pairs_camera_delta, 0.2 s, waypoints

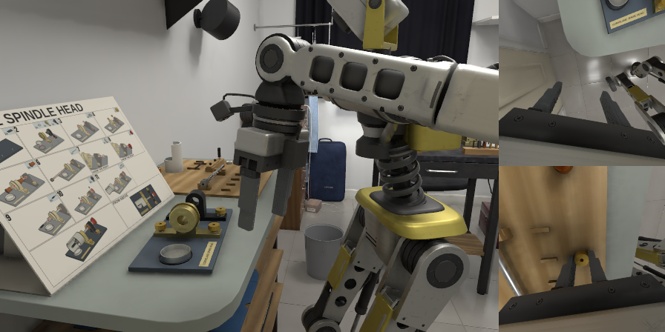R 12 36 1192, 2 97 26, 100 0 -9, 24. L 21 67 514, -12 96 24, 60 -12 79, 72. Base. Camera 1229, -2 -97 -26

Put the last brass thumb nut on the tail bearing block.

R: position x=+0 y=-8 z=-2 grip=-10 | base forward=+0 left=+0 turn_left=+0.0
